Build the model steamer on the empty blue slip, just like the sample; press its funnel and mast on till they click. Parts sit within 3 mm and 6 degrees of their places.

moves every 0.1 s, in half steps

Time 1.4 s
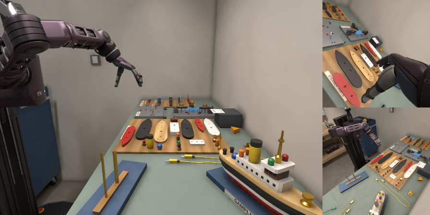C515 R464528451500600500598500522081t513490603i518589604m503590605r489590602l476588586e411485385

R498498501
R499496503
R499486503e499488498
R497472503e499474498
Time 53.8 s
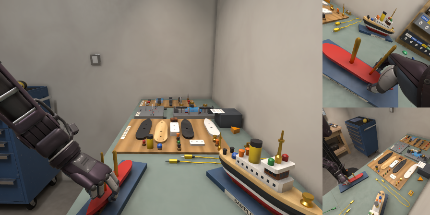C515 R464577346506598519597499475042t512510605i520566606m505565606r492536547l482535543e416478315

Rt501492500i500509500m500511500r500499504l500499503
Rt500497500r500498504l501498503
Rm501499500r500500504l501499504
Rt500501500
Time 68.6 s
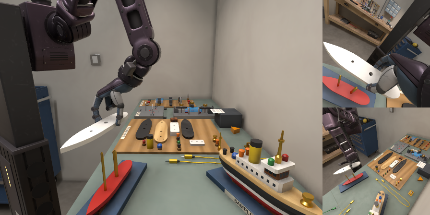C515 R464540368493599486405498530044t513511604i520568605m505568605r491536547l482535543e467437375

R489520488498484499500
R495524496
hold
hold
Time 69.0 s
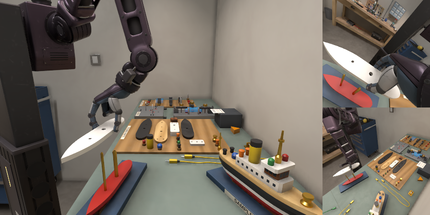C515 R463544366494599485403498525044t513511604i520568605m505568605r491536547l482535543e469439375

hold
hold
hold
R501500504
hold
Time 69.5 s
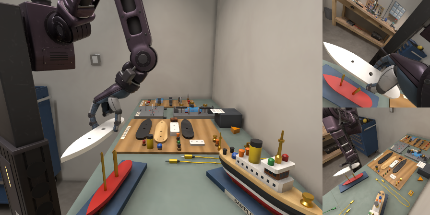C515 R463544366494599485403498526044t513511604i520568605m505568605r491536547l482535543e469439375

R501498504
hold
R499498504
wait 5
R510504501
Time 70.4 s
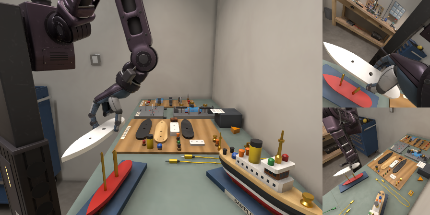C515 R463544367494599485403498526044t513511604i520568605m505568605r491536547l482535543e469439375

R521510498498498499500
R528516496
R526518495
R517516499
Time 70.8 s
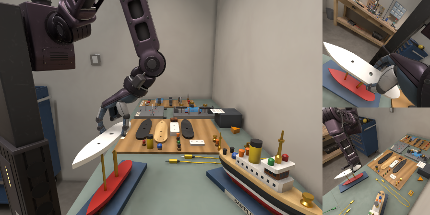C515 R468547365494599485403498525044t513511604i520568605m505568605r491536547l482535543e471443375

R508514500
R501510502
R499508504
R499506504
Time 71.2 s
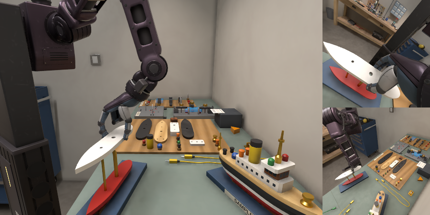C515 R469549365495599485403499525044t513511604i520568605m505568605r491536547l482535543e473445375

R497504503
hold
R498500499
R500502500
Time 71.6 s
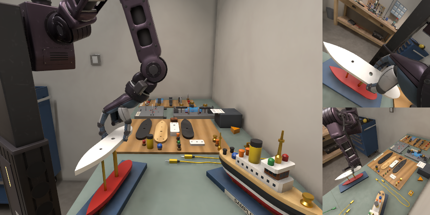C515 R469550365495599485403499525044t513511604i520568605m505568605r491536547l482535543e473445375

R503502503
hold
R499500504
hold
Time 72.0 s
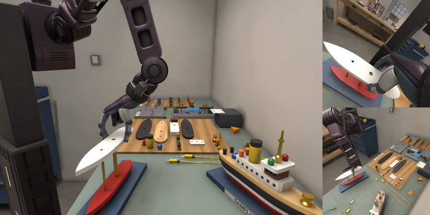C515 R469551365495599485403499525044t513511604i520568605m505568605r491536547l482535543e473446375

hold
hold
R498504501504500499500
R498510499511500497500e490512485
R498514499516500496500
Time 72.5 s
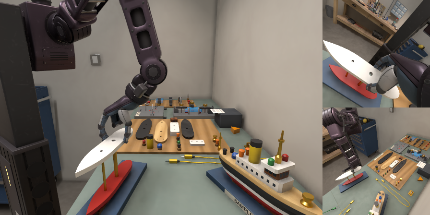C515 R469552365495599488403498525044t513511604i520568605m505568605r491536547l482535543e472447373

R498516499516500494500
R498518501511500497500
R498520501
R499520502
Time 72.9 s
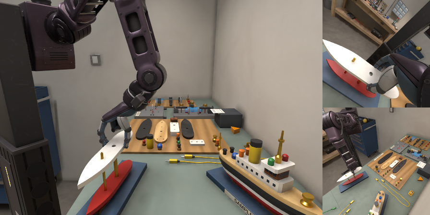C515 R469556365497600496403498525044t513511604i520568605m505568605r491536547l482535543e472450371

R499520502
R499526504
R499532504
R499534504
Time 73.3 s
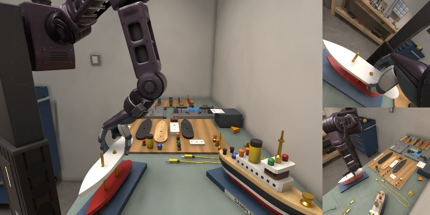C515 R469561365497600496403498525044t513511604i520568605m505568605r491536547l482535543e474455372

R499536502
R499536502
R499536504498500499500
R499530504494500500500
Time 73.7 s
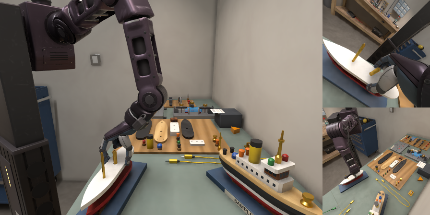C515 R469568365497600496403498525044t513511604i520568605m505568605r491536547l482535543e477462373

R499524504491500502500
R499520504489500503500
R498518506487500502500
R499516504487500502500
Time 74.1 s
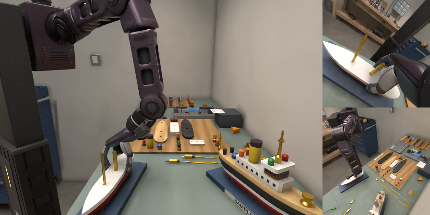C515 R469573365496599489403499525044t513511604i520568605m505568605r491536547l482535543e480466375

R499514504491500503500
hold
R499502504498500499500
hold
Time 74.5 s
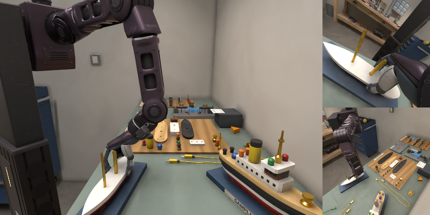C515 R469575365494599485403498525044t513511604i520568605m505568605r491536547l482535543e481468376

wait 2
R499500502t501523496i499489498m500489498
Rt500508500i500496500m500496500
Rt500499500i500501500m500501500
Rt500497500i500503500m500503500
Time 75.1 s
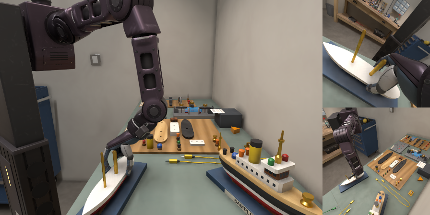C515 R469575365495599484403499525047t513509605i520568606m506568605r491536547l482535543e481468376

Rt500496500i500505500m500505500
Rt500489500i500511500m500511500r500499503l500498502
Rt500492500i500507500m500507500l500499502
Rt500496500i500503500r500498506l500498505
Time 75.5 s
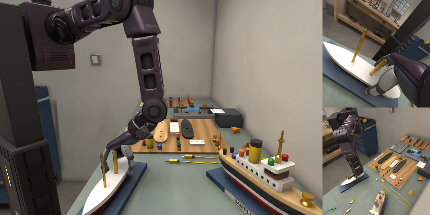C515 R469575365495599484403499525065t513500605i520578606m506578605r491535549l482534544e481468376

R499496502t500501500m500499500r500500503l500500503
R499484502r500500503
R499472502r500500502l501500501
R501464504499504502500l501500501
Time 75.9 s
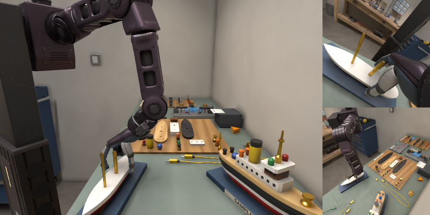C515 R469573365495599484403499525063t512501605i520577606m506577605r491535553l481534548e481466375

R502464507500510500500l500500501
R508470509500520500500r500500501l500500501
R513474512502528501500l500500501
R516476515502534499500
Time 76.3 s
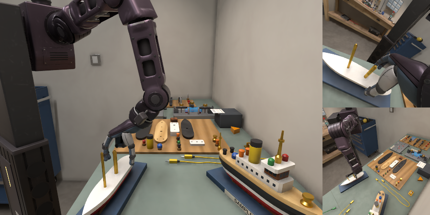C515 R470566366493599486407498537063t512501605i520577606m506577605r491535554l482533549e478461374

R518474516502538499500r500499501e483488487
R518472516502540499500l501500501
R518472516502540499500
R518472516502540499500
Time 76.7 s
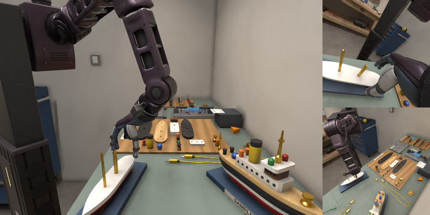C515 R474561369490599490420499560063t512501605i520577606m506577605r492534555l482533550e475458372

R518472518502540499500
R520470518501542498500
R520472516501542498500
R518472516501540498500
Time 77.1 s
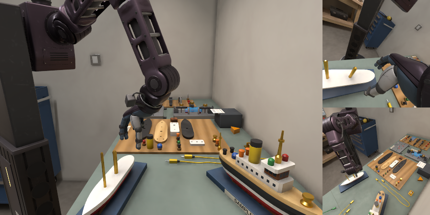C515 R478556372489599493440499580063t512501605i520577606m506577605r492534555l482533550e472454370

R518472516502540499500
R518472518502540499500
R518472518501540498500
R518472518501540498500
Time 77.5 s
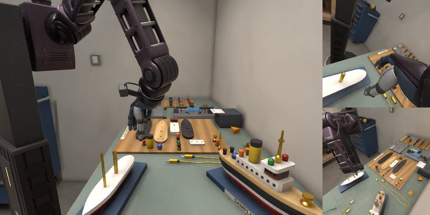C515 R482550375488599498465498594063t512501605i520577606m506577605r492534555l482533550e468450368

R518470516501542496500e472480488
R520472518501540496500e470482487
R519474520501540498500
R521480529501540498500
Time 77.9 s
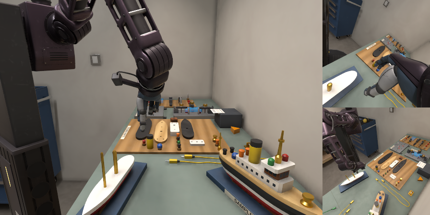C515 R486545379490600501492498600063t512501605i520577606m506577605r492534555l482533550e462446366

R524486538499542498500
R527494550499540498500
R529500558501540498500
R532508570501540496500
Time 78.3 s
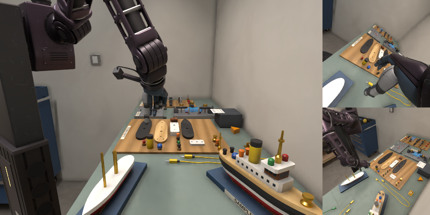C515 R491543387492600503520499598063t512501605i520577606m506577605r492534555l482533550e460443366

R534514581499542496500
R536520590499542498500
R538526597499540498500
R539528601499540498500
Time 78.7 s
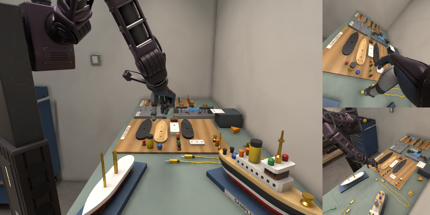C515 R499547404495600504547499588063t512501605i520577606m506577605r492534555l482533550e462447366

R539528601499540498500
R537530601499540498500
R537532601499540498500
R540530599499540498500
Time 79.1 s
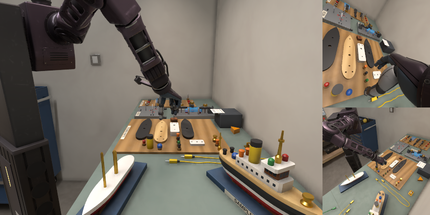C515 R506554424497600505570499572063t512501605i520577606m506577605r492534555l482533550e467463364

R541528600497542497500
R541526600497542497500
R541526602497540495500
R541528602497540497500
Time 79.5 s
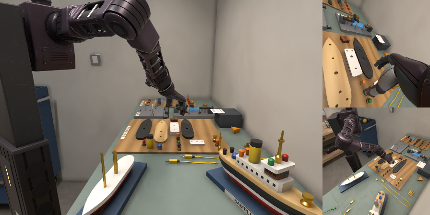C515 R515559443499600504587499550063t512501605i520577606m506577605r492534555l482533550e482477376

R539528601497542497500
R540528599499542498500
R537528601499542498500
R538530599498540499500
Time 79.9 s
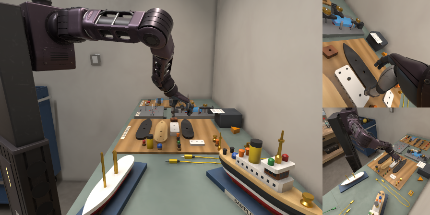C515 R523565463501600502597498523063t512501605i520577606m506577605r492534555l482533550e497481403

R536530596498538499500
R533530587498536499500
R524528574498530499500
R514532546498518499500
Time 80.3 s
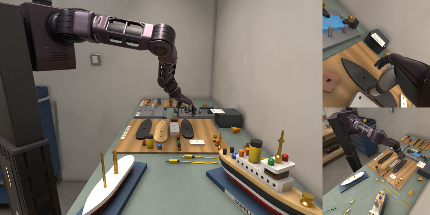C515 R530572481501600500600499498063t512501605i520577606m506577605r492534555l482533550e500487426

R504534520
R501522504501502498500
hold
hold
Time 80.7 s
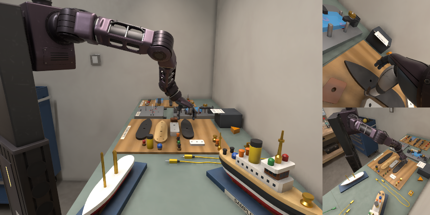C515 R531577483502600500600498494063t512501605i520577606m506577605r492534555l482533550e499491432

hold
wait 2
R497498497
R495498496
R497498497
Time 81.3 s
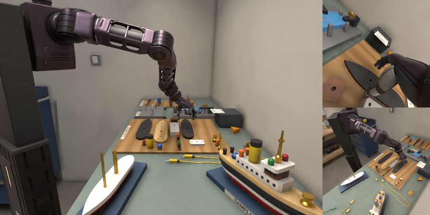C515 R531576483502600500600498495063t512501605i520577606m506577605r492534555l482533550e499491431

hold
hold
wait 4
R498510499
R498522499
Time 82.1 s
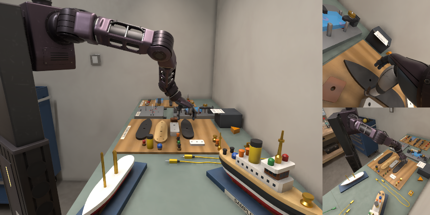C515 R531577483502600500600498495063t512501605i520577606m506577605r492534555l482533550e499491431

R498528501e495512515
R498526501
R498522501
R498518499
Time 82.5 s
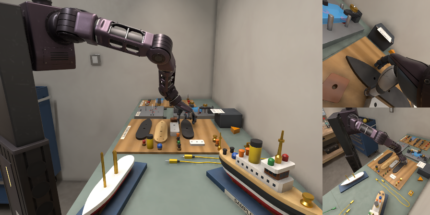C515 R531583483502600500600498495063t512501605i520577606m506577605r492534555l482533550e498494434

hold
R498502499
hold
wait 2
Rt500504500i500496500m500495500
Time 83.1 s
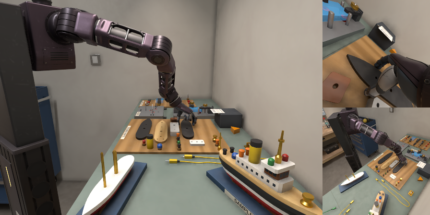C515 R531584483502600500600498495063t512501605i520577606m506577605r492534555l482533550e498495435

hold
Rm500495500
Rt500504500i500497500m500495500
Rt500504500i500496500m500495500
Rm500495500
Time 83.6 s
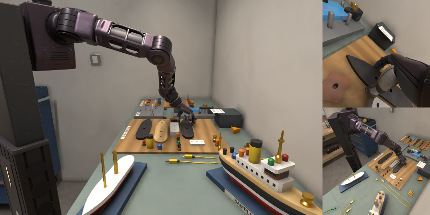C515 R531584483502600500600498495052t513506605i520572606m506571606r492534555l482533550e498495434

Rt500499500i500496500m499500500
Ri500496500
Ri500496500
Rt500503500i500500499m500497499
Rt500509500i500499500m500495499r500500498l500500499
Rt501514500i499496500m500493499l500500498
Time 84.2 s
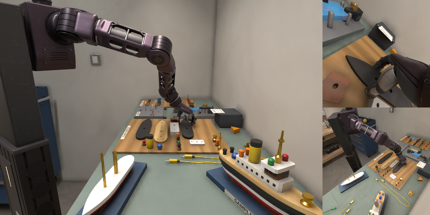C515 R531584483502600500600498495051t513505605i520569605m505569605r492534555l482533550e498495434

R502498499t501513499i499495500m500494499r500500497
R515498500i499494499m500493499l501500498
R519496499r500500498l501500498
Rt500512499r500500498
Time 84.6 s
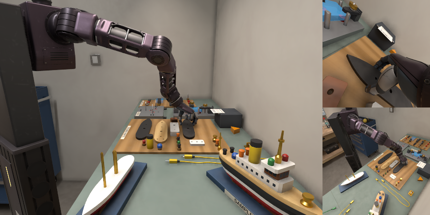C515 R534584483502600500600498495049t513507605i520568605m505569605r492533552l483533547e498495435

Rr500500498l500500498
R498498499
Rt499512499i500495500r500500498l500500498
Rt499509500i500496500m500495499
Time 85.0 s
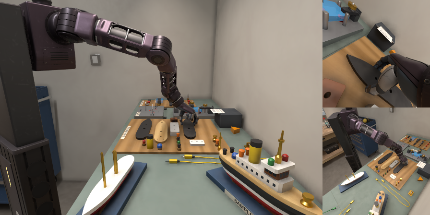C515 R534584483502600500600498495049t513507604i520568605m505569605r492533550l482533545e498495435

Rt500503500i500499500m500498500r500501500l501500500
Rt500499500i500501500m500501500r500500501l500500501
Rt501497500i500503500m500503500
Rt500495500i500505500m500505500
Rt500494500i500508500m500507500r500500502l500500501
